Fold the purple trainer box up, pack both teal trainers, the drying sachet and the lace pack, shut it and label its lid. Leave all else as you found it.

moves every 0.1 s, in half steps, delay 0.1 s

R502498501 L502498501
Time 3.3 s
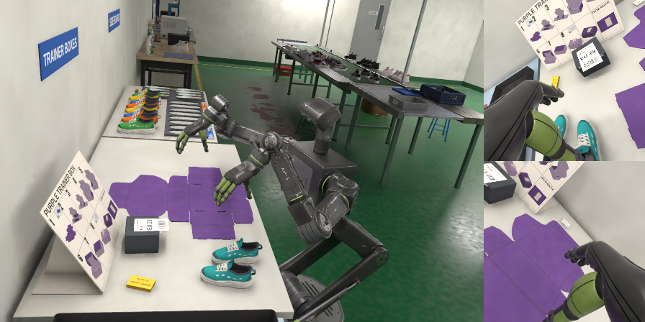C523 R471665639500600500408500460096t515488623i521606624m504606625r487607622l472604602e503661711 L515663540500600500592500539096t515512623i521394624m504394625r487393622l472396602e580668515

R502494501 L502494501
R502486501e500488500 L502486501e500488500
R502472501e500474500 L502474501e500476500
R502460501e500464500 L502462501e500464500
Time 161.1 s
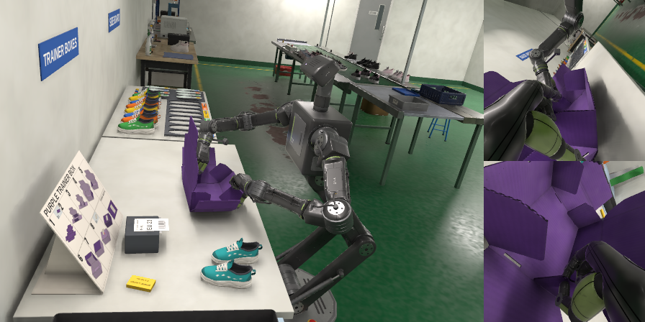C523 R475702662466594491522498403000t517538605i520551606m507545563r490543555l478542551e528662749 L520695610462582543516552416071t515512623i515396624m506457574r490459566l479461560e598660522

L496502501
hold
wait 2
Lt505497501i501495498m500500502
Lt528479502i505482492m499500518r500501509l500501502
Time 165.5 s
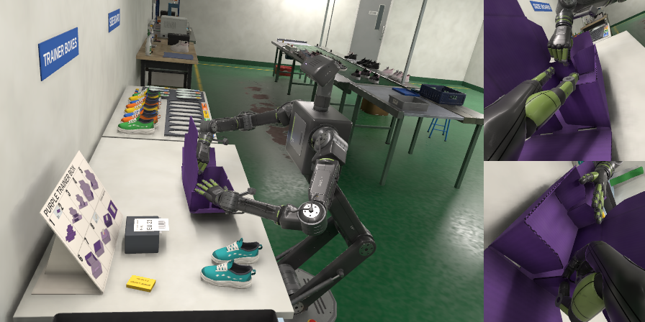C523 R475702662466593491522498403000t517537605i520551607m507545563r490543555l478542551e528662748 L501707604495587549553544428049t569413587i534354593m506343598r477352593l451376581e581669529

Ll498503503
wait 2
R502488502t501510496i501491495 Ll497503503
R506474503t500501500i500499500
R508448503t500497500i500502499 L502514498
R513430510498500498500t500494501i499504499 Lt499502503
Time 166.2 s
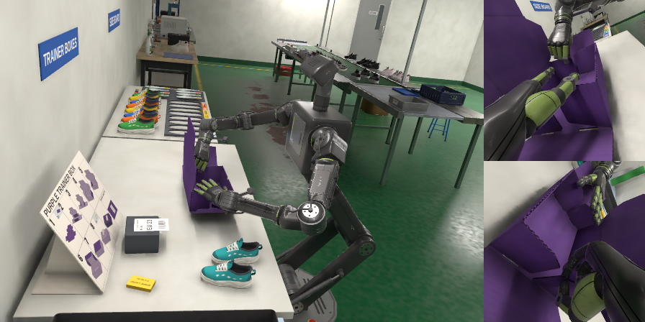C523 R475700662467594492522499403000t517538606i520551608m507545563r490543555l478542551e527661749 L500707604495587549553544428050t569413587i534354593m506343598r477352593l450375580e581668529

R507426530492498488500t499489499i498514499m500499503r500499502l500499501 L510514502l499505505
R500438551486496477500t499483501i497521500m500499506r500496504l501498505 Lt499501502l500505505
R496448562482496473500t499489500m500500506r500499505l500499504 L506512501
R493458564481496470500t500494500m500500506r500499503l501499506 Ll501503504
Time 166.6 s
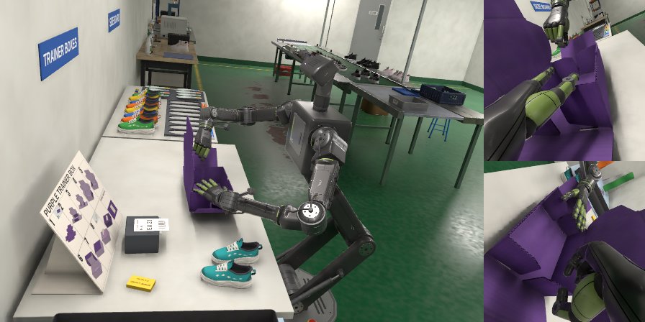C523 R477687666472595487523494403009t517528606i519562607m507544564r490542557l478541551e528656753 L501707604494587549553544428049t568413587i534354593m506343598r477352593l449377582e581668529

R495462564479494470500t500499500m500500505r500501504 L506512501
R495464564479494470500m500499504r500500504l501499503 Lt500502502l501502503
R493464564479494470500 Ll500503504
R494466560481496470500r500500502l500500501 Lt501502501
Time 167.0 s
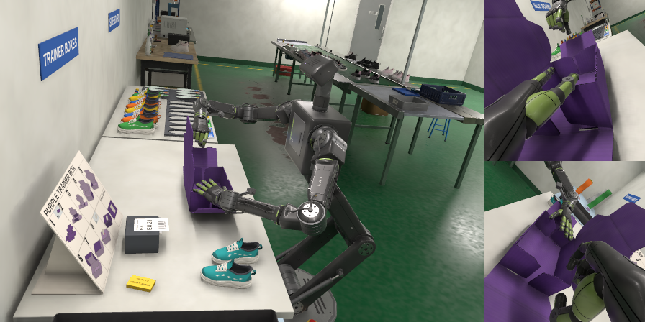C523 R477678680494596472523474406024t516520606i517574607m507544572r490541562l479540558e530654756 L500707604495587549554544428049t568412587i534354593m506343598r477352593l450377582e581668529

R498480536489498482500r500500502l500500501 Ll500502504
hold
R502498498r500499501
hold
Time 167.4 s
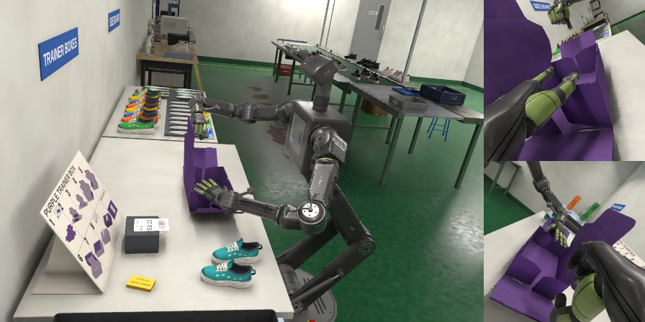C523 R476673690510591460520459411024t516520606i517574607m507543574r490541566l479539559e530654756 L500707605494587549553544428049t569413587i534354593m506343598r477352593l451376582e581668529

Rm499500501 Ll499502503
Ri500500501
Rt501498504i499504506m500500504r500500501
Rt501490513i500513515m499504521r500498512l501498505 Ll499503503
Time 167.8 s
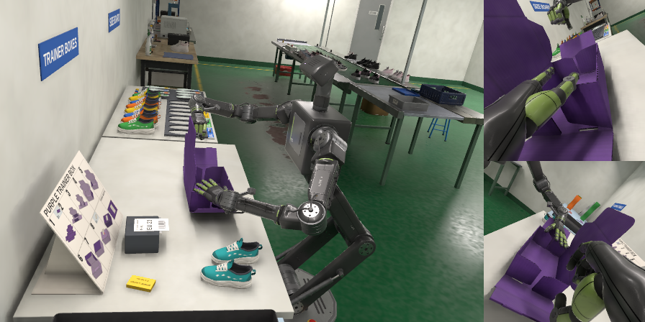C523 R476673689510591461520460411024t516520606i517574607m506543574r490540566l479539560e530653756 L501707604494587549553544428049t569413586i534354593m506343598r477352593l451376582e581668529

Rt502480517i502524516m498525542r498513541l501500525
Rt499473511i504525508m498549542r497547553l497524545 Lt499501503l498503503
Rt500480504i502514501m499556526r497564537l492559537
Rt498489499i503505499m500532507r499550511l493561514
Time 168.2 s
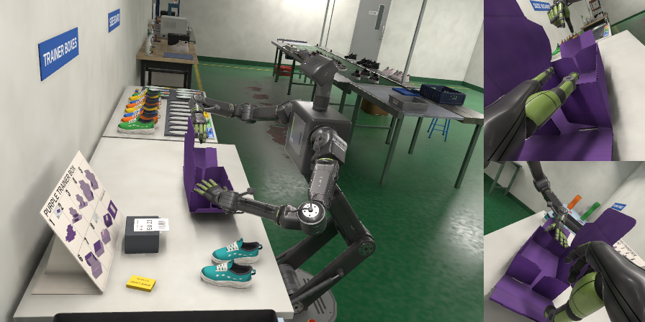C523 R476673689510592461520460411070t518499624i518601625m504568618r488555611l479541590e530653756 L501707604495587549554544428049t570413586i534354593m506343598r477352593l451376582e581668529

Rt498496499m500517500r501520499l497535497 Lt497500502l499503503
Rr501509499l500511495 Lt498501502
Rl500505497
Rl500504498
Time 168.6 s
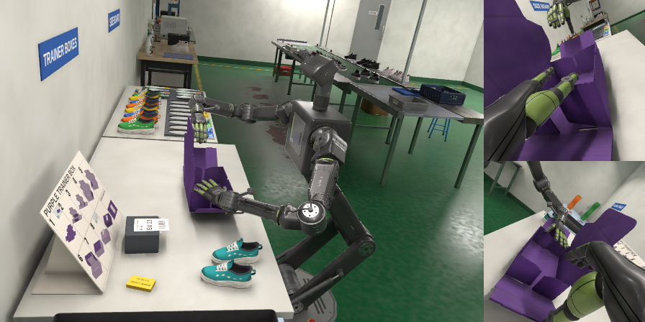C523 R476673689510592461520460411096t515488623i521603625m504605625r488604622l472600604e530653756 L501708604495587549553544428048t568411587i534354593m506343598r477352593l450376582e581668529

R502500502t500505501i500496500m500494500r500494500l500483506 Lt501503502
R499502520t500512501i500489500m500488500r500488500l500492504
R493504539498500500500t500515501m500488500l500495502e505492509
R492506547t500513500i500493498m500488500r500490499l501491501e508490512 L506512499t501503502l500502504
